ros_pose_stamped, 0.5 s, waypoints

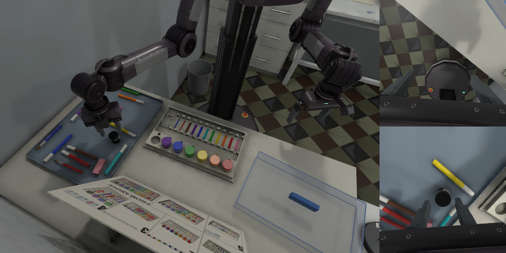R 379 -602 69, 0 -1 -100, -12 99 -1, 47. L 433 94 98, 0 0 -100, 0 -100 0, 110. Base. Camera 813 -396 670, -57 10 -82, 14 99 2
right_pose: {position: {x: 0.3787, y: -0.6022, z: 0.0686}, orientation: {x: 0.061, y: -0.998, z: 0.003, w: 0.001}}
right_gripper: {position: 0.0474}
left_pose: {position: {x: 0.4330, y: 0.0945, z: 0.0982}, orientation: {x: -1.000, y: 0.000, z: 0.001, w: 0.001}}
left_gripper: {position: 0.1100}
base: {forward: 0.0000, left: 0.0000, turn_left: 0.000}

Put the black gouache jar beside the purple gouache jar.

right_pose: {position: {x: 0.3786, y: -0.6017, z: 0.0376}, orientation: {x: 0.061, y: -0.998, z: 0.001, w: 0.000}}
left_pose: {position: {x: 0.4331, y: 0.0947, z: 0.0982}, orientation: {x: -1.000, y: 0.000, z: 0.001, w: 0.000}}
